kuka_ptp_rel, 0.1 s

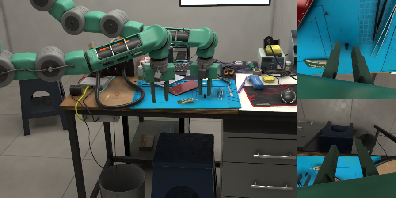R joints -26 16 59 28 133 130 44, 523 24 77, 0 0 -100, -90 -43 0, 38. L joints 0 49 24 14 34 -106 114, 662 235 15, 0 0 -100, 99 -16 0, 24. Torso joints 197. Base. Camera 859 -1281 707, -25 87 -42, 96 26 -5

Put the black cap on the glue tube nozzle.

L: PTP_REL {A1 0.04, A2 0.32, A3 -0.87, A4 -0.04, A5 -0.38, A6 0.81, A7 -0.42}
